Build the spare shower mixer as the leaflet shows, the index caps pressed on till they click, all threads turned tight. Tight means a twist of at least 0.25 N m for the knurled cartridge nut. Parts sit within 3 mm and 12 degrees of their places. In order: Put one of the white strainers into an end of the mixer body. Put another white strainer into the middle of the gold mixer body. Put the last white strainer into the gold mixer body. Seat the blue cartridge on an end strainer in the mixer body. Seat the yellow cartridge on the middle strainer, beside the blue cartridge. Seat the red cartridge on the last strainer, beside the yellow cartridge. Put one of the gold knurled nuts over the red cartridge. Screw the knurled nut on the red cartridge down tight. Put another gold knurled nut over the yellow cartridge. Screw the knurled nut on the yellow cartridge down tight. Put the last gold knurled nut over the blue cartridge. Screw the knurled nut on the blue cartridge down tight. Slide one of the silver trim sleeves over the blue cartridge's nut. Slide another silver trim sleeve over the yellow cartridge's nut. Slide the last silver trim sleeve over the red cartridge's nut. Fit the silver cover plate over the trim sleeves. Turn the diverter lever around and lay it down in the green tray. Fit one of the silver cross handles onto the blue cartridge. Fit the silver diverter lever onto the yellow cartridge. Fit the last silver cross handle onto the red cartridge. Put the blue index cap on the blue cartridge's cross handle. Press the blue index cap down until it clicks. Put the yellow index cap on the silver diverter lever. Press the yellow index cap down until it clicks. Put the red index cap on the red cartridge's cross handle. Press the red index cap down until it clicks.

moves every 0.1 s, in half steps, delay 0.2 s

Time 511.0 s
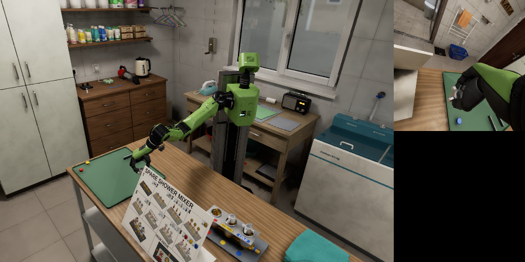C528 R437692509500600500401500485027t515526624i524568625m507568625r490543556e482674578

B506500494
B502500494
B504500483
B509500466
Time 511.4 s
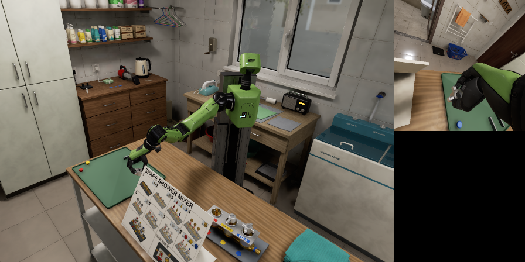C528 R435692507500600500401500487027t515526624i524568625m507568625r490543556e481674575

R496500500 B514499451
B518499442
B520499437
R500498500t502519495 B520499438
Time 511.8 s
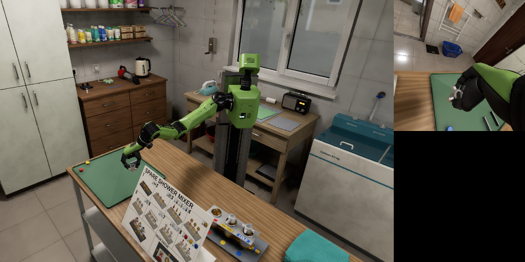C528 R422692518500600500400500496027t515526624i524568625m507568625r490543556e475674581

B518499441
B515499451
B510499464
R504498500 B505500480
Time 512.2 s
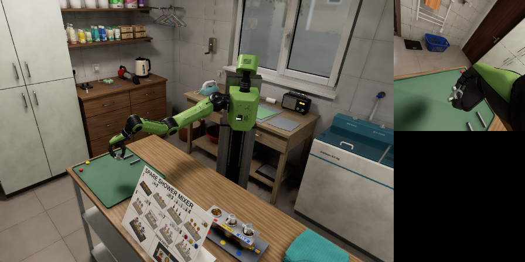C528 R399692541500600500401500515027t515525624i524568625m507567625r490543556e463673593

hold
R506498498
hold
hold
